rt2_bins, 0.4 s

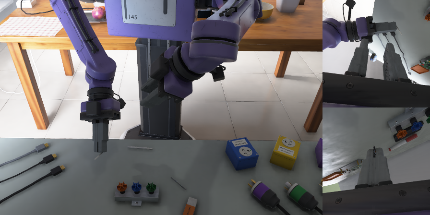R 647 -17 884, 74 18 -64, -1 97 26, 2. L 632 111 1057, -22 -61 -76, 91 16 -39, 28. Camera 1129 232 1426, -77 -14 -62, -18 98 0

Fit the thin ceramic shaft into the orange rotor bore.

0 116 130 146 138 86 165 247 126 103 120 120 126 116 179
